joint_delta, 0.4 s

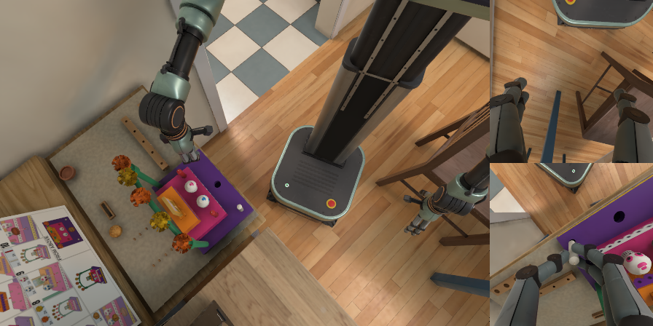R joints -19 33 98 31 -78 -32, 315 -403 888, 0 0 -100, 81 59 0, 3, tips 0 -11 145, 12 8 146, -12 10 146. L joints -7 6 28 -2 -24 2, 144 334 624, -4 12 -99, -100 1 4, 126, tips 0 75 145, 12 -74 147, -12 -74 147. Torso joints 930. Base. Camera 471 -112 1592, -25 -18 -95, -41 91 -7

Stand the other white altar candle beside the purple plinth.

R501500496500503498497t500506497i500495498m500494498 B500500500
